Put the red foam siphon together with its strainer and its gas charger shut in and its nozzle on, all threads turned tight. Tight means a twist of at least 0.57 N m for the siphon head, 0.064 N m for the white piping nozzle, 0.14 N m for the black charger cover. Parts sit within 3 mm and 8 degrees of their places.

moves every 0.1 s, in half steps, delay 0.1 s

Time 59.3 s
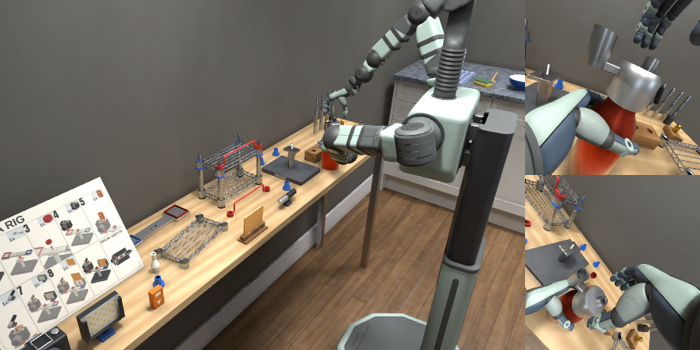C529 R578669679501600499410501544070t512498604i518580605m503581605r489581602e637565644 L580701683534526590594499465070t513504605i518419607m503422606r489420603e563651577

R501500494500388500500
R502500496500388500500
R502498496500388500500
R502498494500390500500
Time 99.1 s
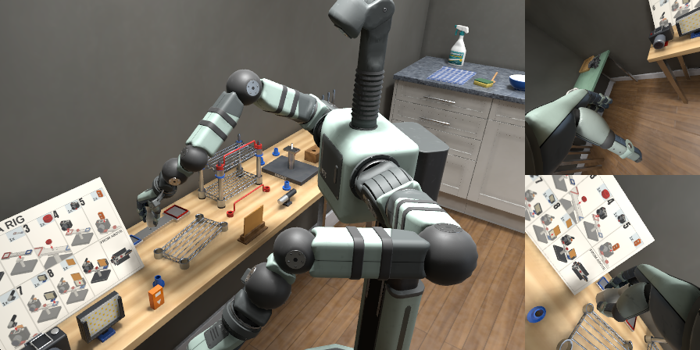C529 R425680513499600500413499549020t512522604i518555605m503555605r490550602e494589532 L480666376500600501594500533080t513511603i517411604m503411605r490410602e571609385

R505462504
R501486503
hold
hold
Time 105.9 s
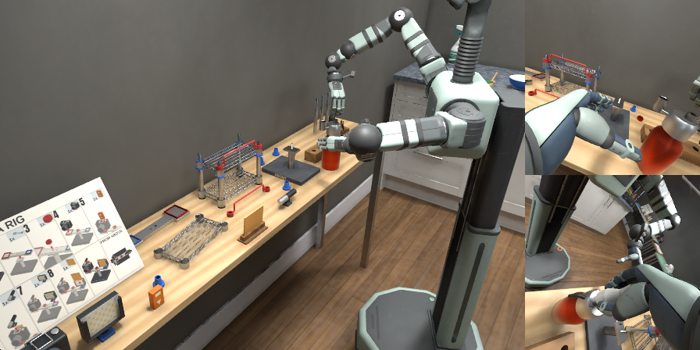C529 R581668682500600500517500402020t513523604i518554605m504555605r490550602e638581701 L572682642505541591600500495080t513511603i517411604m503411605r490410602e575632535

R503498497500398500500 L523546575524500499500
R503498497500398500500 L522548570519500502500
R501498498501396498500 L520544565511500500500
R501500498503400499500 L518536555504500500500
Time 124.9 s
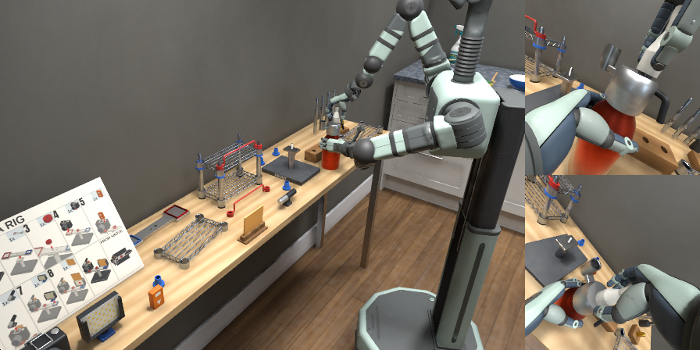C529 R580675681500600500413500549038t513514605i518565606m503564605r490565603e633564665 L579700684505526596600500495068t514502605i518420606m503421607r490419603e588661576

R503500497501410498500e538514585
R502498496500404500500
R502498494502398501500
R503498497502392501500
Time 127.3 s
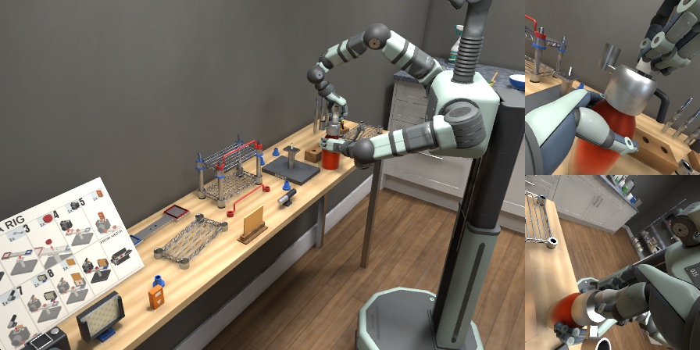C529 R580675682500600500599500485022t513518605i518553606m503553606r490550602e606588660 L579700684505526596600500495068t514502605i518420606m503421607r490418603e588661576

R503500499499576502500t501514497i499491498m501498499
R504500500499596502500t502519495i499489497m501497498
R503500497499604502500m501496497
R502498494499602502500t502516496
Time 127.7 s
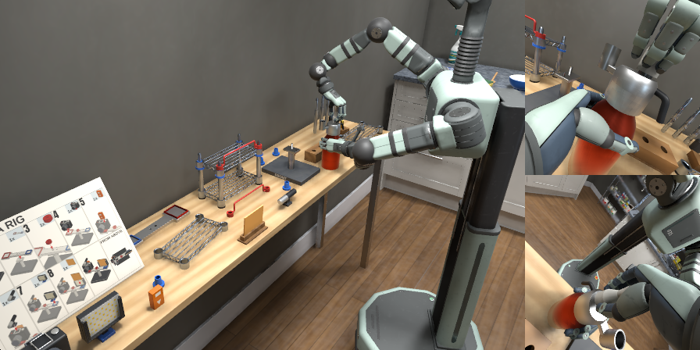C529 R580675682500600500567500426020t512520605i518552606m503553606r490545602e615585682 L579700684505526596600500495068t514502605i518420606m503421607r490419603e588661576

R502498494500580500500t503517496i499488496m500495498
R502498494500552500500t503518495
R502498494500538500500t504520494i499487495m500494498
R502498496500534500500t504521493
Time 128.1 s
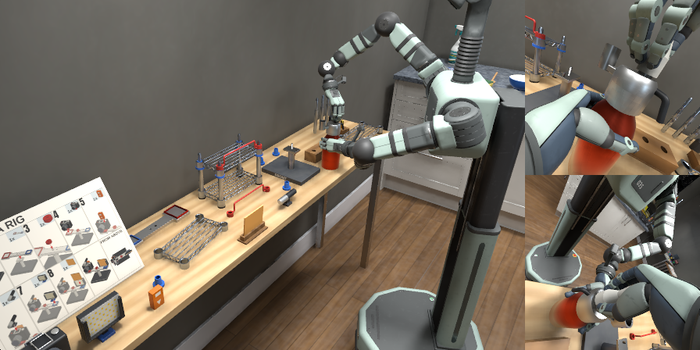C529 R580675681500600500527500404020t512520605i517552606m503553605r490545602e623582690 L579700684505526596600500495068t514502605i518420606m503421607r490419603e588661575

R503498497500534500500i500486495e526494522
R503498497499538502500t504522493 Lt497464499i499513502m501516498
R502498496499562502500i499486495
R502500496500588500500
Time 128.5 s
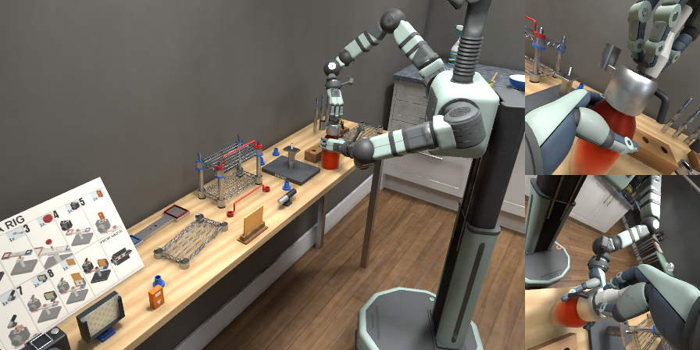C529 R580675681500600500493500400019t512521604i519552606m503553605r490545602e630580694 L579700684505526596600500495069t514502605i518419606m504421607r490418603e588661575

R503498497500602500500
R503498497501606503500
R502500496501608503500
R499500497500608500500
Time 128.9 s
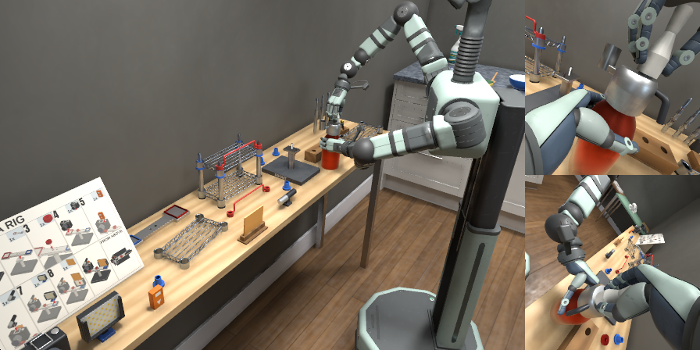C529 R580675681500600500426500433019t512521604i518552606m503553605r490545602e642573695 L579700684505526596600500495070t513502605i518419606m504421607r490418603e588661575

R500500500500608500500
R500500500502606501500
R501498498502600501500
R501498498501594503500t505521494i499485495m501493497
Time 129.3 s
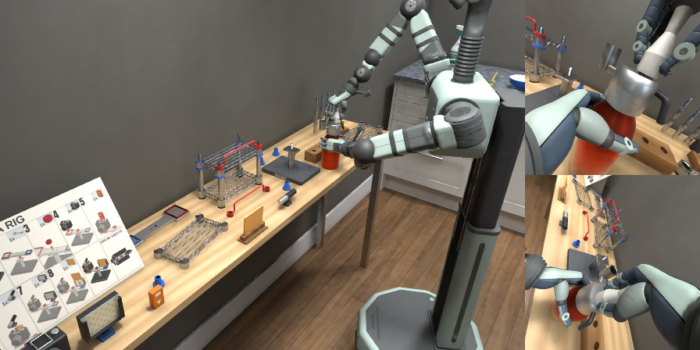C529 R579675681500600500400500504019t512521604i518552606m503553606r490545602e641566682 L579700684505526596600500495070t513502605i518419606m504421607r490418603e588661575

R501500498501590503500
R501500498500590500500
R502498496500592500500 Lt499464499r500511501
R503498499500598500500
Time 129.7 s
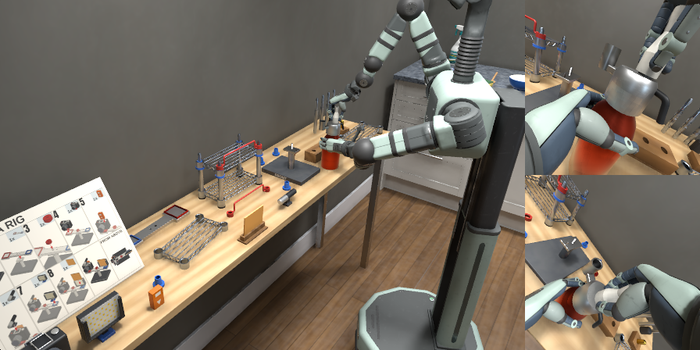C529 R579675681500600500424500565019t514521605i518553606m503553605r490545602e630564655 L579700684505526596600500495070t513502605i518419606m504421607r490418603e588661575

R503500499501604503500e460528431
R503500499501608503500e459532474
R503498499499608502500e455534503
R503498499499608502500t501520494i499484494m500493497
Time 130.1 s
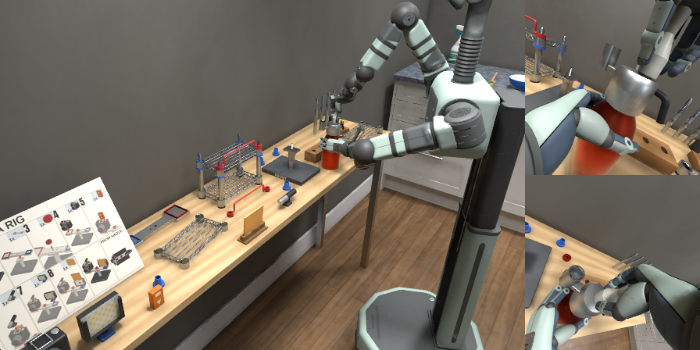C529 R580675682500600500491500600019t514521605i518553606m504553605r490545602e622570647 L579700684505526596600500495070t514502605i518419606m504421607r490419603e588661575

R503498499499608502500
R503498497498606499500
R506498496498602499500
R506498496500582500500
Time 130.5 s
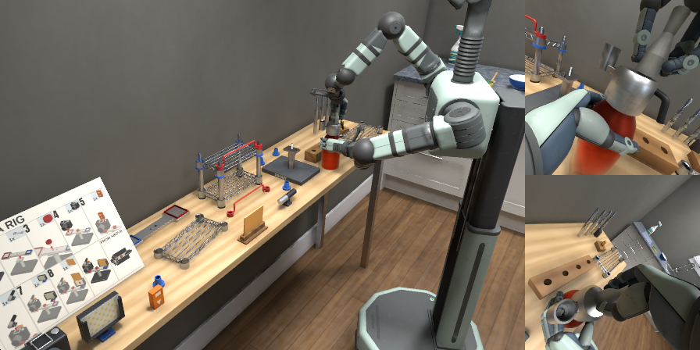C529 R580675682500600501564500577019t513521605i518553606m503553605r490545602e613579651 L579700684505526596600499495070t514502605i518419606m504421607r490419603e588661575

R505500498499562502500
R505500498497552501500
R504498495498552499500
R504498495500552500500
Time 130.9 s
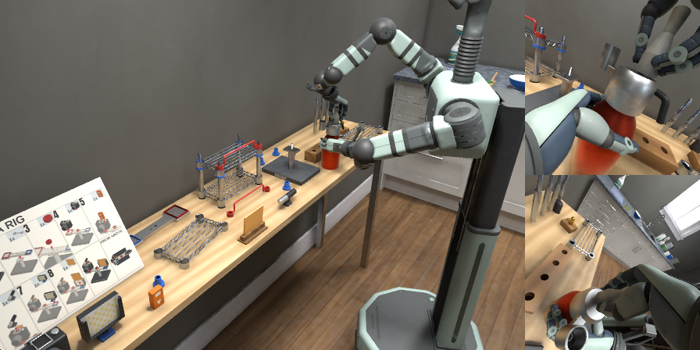C529 R580675682500600500588500548019t512521605i518552606m503553605r490545602e610583655 L579700684505526596600500495070t514502605i518419606m504421607r490419603e588661575

R503500497500552500500t505521494
R503500497499552502500
R503498497499548502500
R503498497498536499500
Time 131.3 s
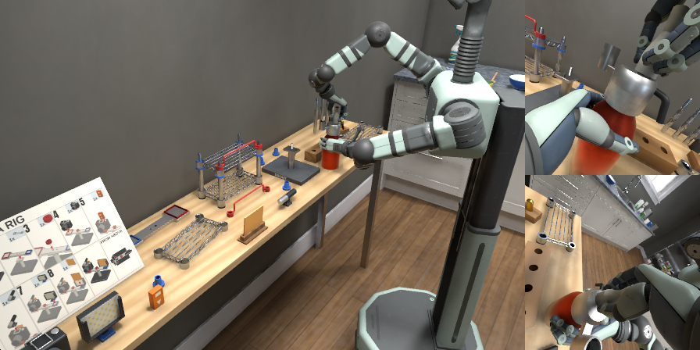C529 R580675682499600501599500511019t510521605i519552606m503553605r490545602e607587662 L579700684505526597600500494070t514502605i518419606m504421607r490419603e588661575

R502498496500496500500t508521493i498486495 L501498498500500500500
R502498496t510522493
R502498494
L502500496
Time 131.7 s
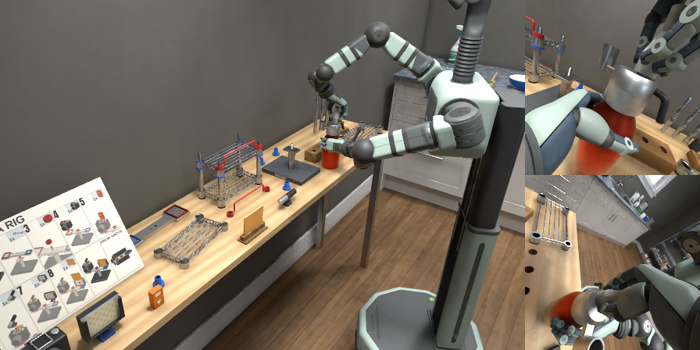C529 R580675682500600501600500509019t510521604i518552606m503553605r490545602e607587664 L579700684506526596600500494070t514502605i518419606m504421607r490419603e587661575

Rt510521494
Rt509518495i499488496m500494498
Rt503508499i499495499m500497499
R502496496t499500500i499500500m500501500
R502494496t499500500i500501500r500501500
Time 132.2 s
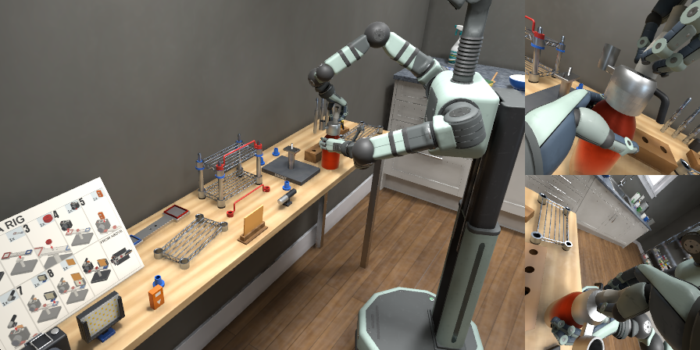C529 R580675682500600501600500509020t510520605i518552606m503553606r490545602e607587663 L579700684506526596600500494069t514502605i518419606m504421607r490419603e588661575

R502494496t500500499m500501500r500502500
R503494497500482500500t501500500i500501500m500501500
R503496497502456501500t501498500i500502500m500502500r500503500
R502496496502434501500t501495500i500506499m500505500r500507500 Lt499464499i498514502m499515499r501510501
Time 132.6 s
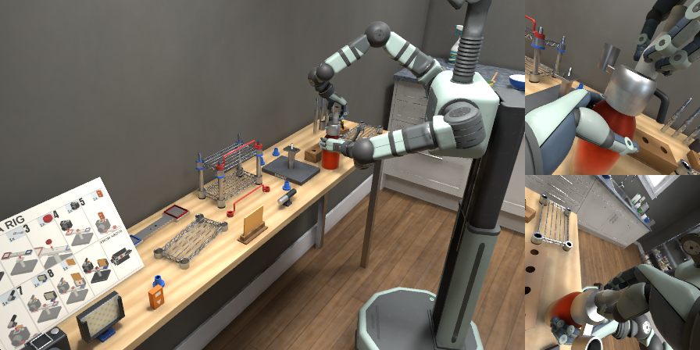C529 R580674682500600500599500514023t510518605i518554606m503555606r490547602e608586662 L579700684506526596600500494069t514502605i518419606m504421607r490419603e588661575

R502496494503424499500t502493499i499511498m500508499r500511500
R502496496503426499500t502495500i499509499m500508500r500514500
R501494498501436498500t502499500r500512500
R503474499500456500500
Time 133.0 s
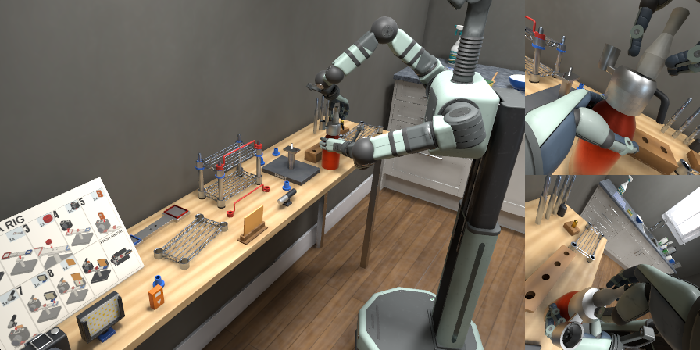C529 R580674682499600501575500566039t512512604i518564605m503563605r490560602e612579652 L579700684506526596600500494070t514502605i517418606m503421607r490419604e588661576

R503446499500474500500
R504430502500480500500t500501500
R505428504500480500500
R513452531500478500500
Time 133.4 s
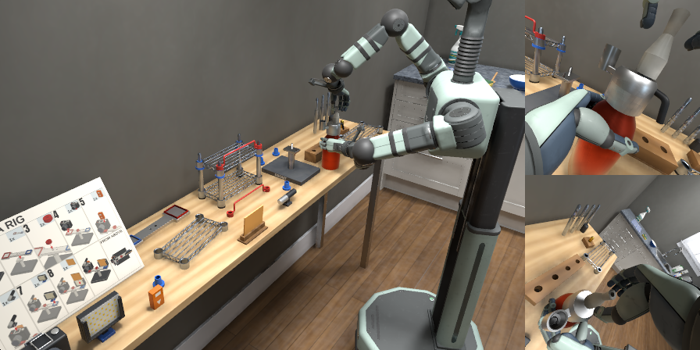C529 R580663682499600500560500580039t513513604i517565605m503564606r489565602e621571648 L579700684505526596600500494070t514502605i517418606m502421607r490419604e588661575

R520484565500476500500
R525510589500476500500
R528524599500476500500t500501500i500499500m501498500r500499500
R530530598501476498500t500504500i500496500m501497500r500497500
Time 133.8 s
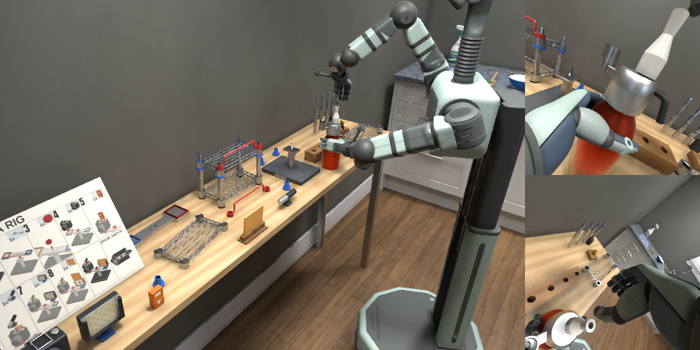C529 R584660697499600500544500590038t513514604i517565605m503564606r489565602e625568656 L579700684505526596600500494070t514502605i517418606m502421607r490419604e588661575

R529530595503476499500t500505500i500498500
R527528594502476501500t500501500r500499500
R527528594502476501500t500501500i500499500m500499500r500499500
R529528595500476500500
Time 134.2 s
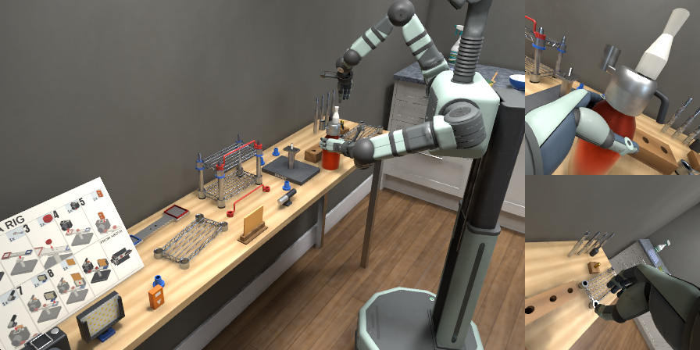C529 R591667718500600500528500596033t513517605i517563605m504562606r490563602e626569669 L579700684505526596600500494070t514502605i517418606m502421607r490419604e588661575

R529526595500478500500
R529526595502478501500
R529528595502476501500
R527530594502476501500
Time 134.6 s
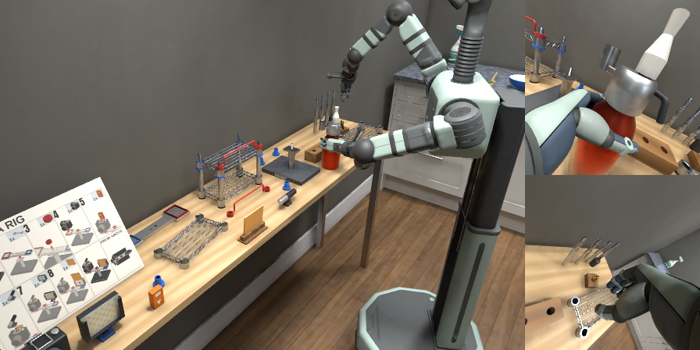C529 R597673738500600500511500599032t513517605i517561605m504561606r490562602e630573683 L579700684505526596600500494070t514502605i517418606m502421607r490419604e588661575

R528534592500476500500 Lt498464499i500515502m502515498
R525544584500476500500
R522558577502476501500
R518574564502476501500
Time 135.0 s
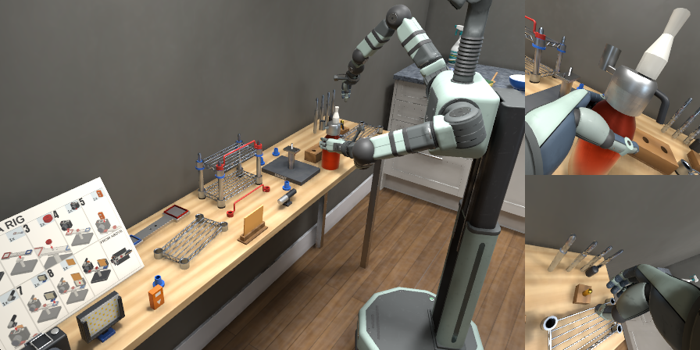C529 R602681756500600499495501600031t513517605i517561605m504561606r490562602e633578695 L579700684505526596600500495069t514502605i517419606m503422607r490419604e588661575

R518584551502476501500
R514580539502478501500
R511568531502484501500
R506540518500490500500
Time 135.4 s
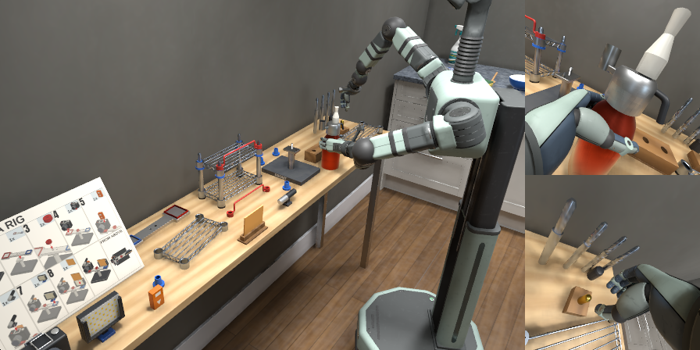C529 R606698768500600500478500598031t513517605i517561605m504561606r490562602e634592707 L579700684505526596600500495069t514502605i518419606m503422607r490419604e588661575

R503514503
hold
hold
hold
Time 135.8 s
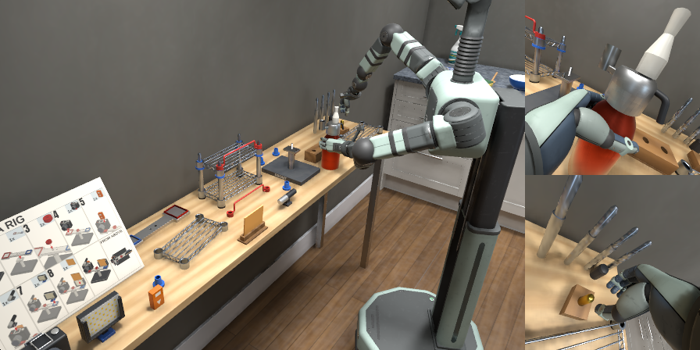C529 R606704771500600500474500596031t513517605i517561605m504561606r490562602e634597710 L579700684505526596600500494069t514502605i518419606m504421607r490419604e587661575

hold
hold
R502498496
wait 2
R493520495
R489544495
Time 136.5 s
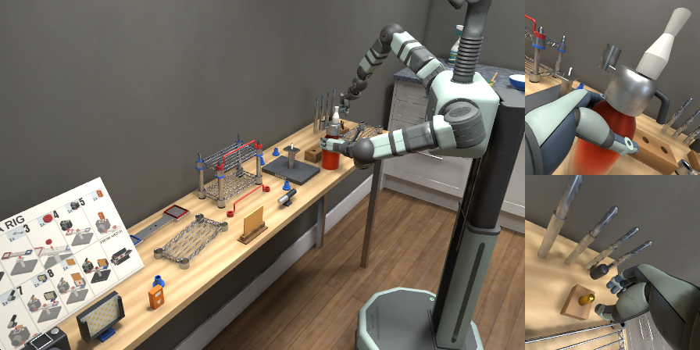C529 R606704771500600500474500596031t513517605i517561605m504561606r490562602e634597710 L579700684506526596600500494069t514502605i518419606m503421607r490419604e588661575

R492554499
R496548498
R502528496
R502506496
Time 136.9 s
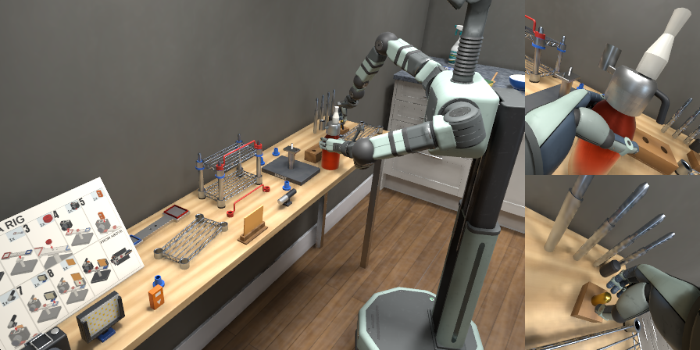C529 R604715770500600500474500596031t513517605i517561605m504561606r490562602e630606712 L579700684506526596600500494069t514502605i518419606m504421607r490419604e588661575

hold
R502496496
Rt500502500i500499500m500498500r500498500
R501502498t500505500i500495500m500494500r500494500
R501504498
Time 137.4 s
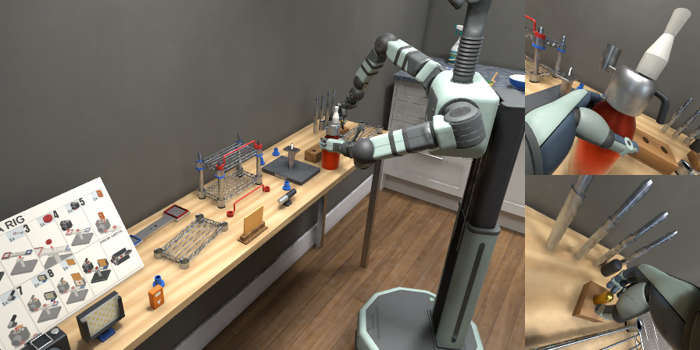C529 R604715770500600500474500596031t513518605i517561605m504561606r490561602e630607712 L579700684506526596600500494069t514502605i518419606m504421607r490419604e588661575

Rt500505500i500495500m500494500r500494500
Rt500504500i500495500m500494500r500494500
Rt500504500i500495500m500494500r500494500
Rt500504500i500495500m500494500r500494500
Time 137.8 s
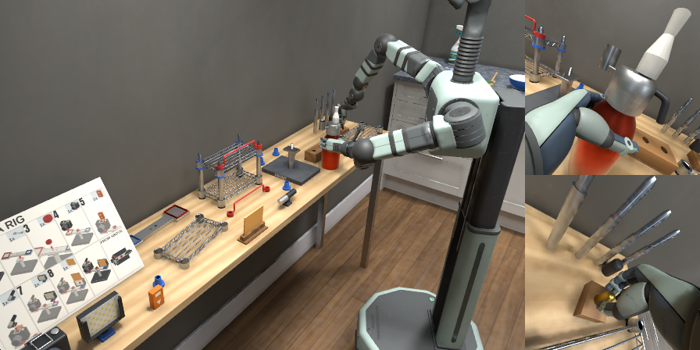C529 R604716770500600500474500596017t513524605i517554605m504552606r490553603e630608712 L579700684506526596600500494069t514502605i518419606m504421607r490419604e588661575

Ri500495500m500498499r500494500
Rt499500500i500495500m500500499r500494500
Ri500495500r500494499
Rt500506498i500499499m500497499r500497499
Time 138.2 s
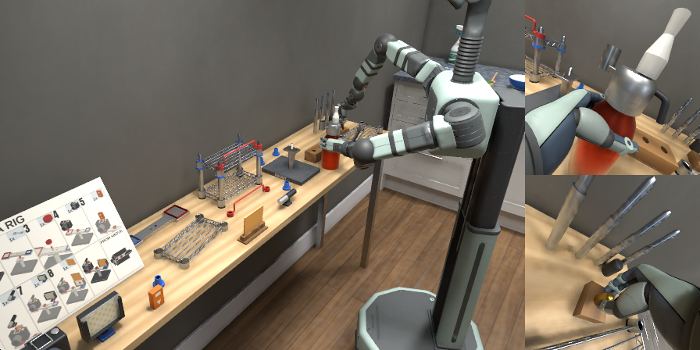C529 R604716770500600500474500596014t513524605i517549606m504551606r489546603e630608712 L579700684506526596600500494069t514502605i518419606m504421607r490419604e588661575

R503496499t501511497i500498498m500495499
R503488499t502512497i500498498m500496499
R503462497t501509498i500496499
R502434494m500495498
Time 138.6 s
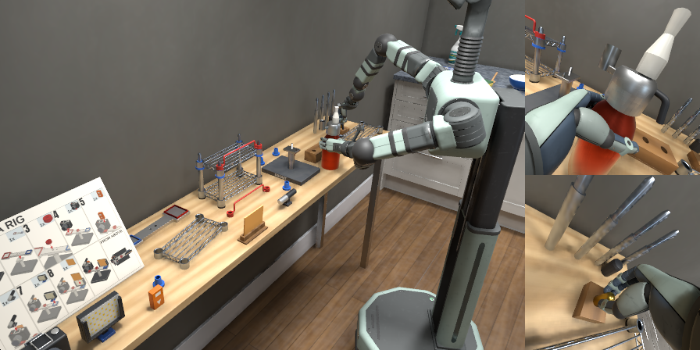C529 R604715771500600500474500596011t513527604i518550605m503551606r489543602e631605712 L579700684506526596600500494069t514502605i518419606m504421607r490419604e587661575

R503418493
R500412489
R496402483
R495394476
